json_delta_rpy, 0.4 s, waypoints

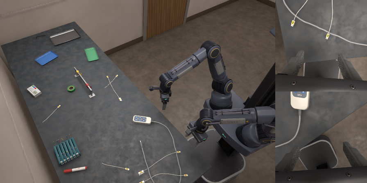R 492 -273 146, 0 0 -100, -35 -94 0, 90. L 492 59 179, 17 0 -99, 0 -100 0, 70. Base. Camera 996 416 1239, -27 -59 -76, -91 41 0

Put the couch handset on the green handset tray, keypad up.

{"right": {"position": {"x": 109.9, "y": 22.4, "z": -64.8}, "rotation": {"roll": -0.3, "pitch": -0.4, "yaw": -12.7}}, "left": {"position": {"x": 32.8, "y": -8.8, "z": -26.2}, "rotation": {"roll": -0.3, "pitch": -6.0, "yaw": 0.1}}}
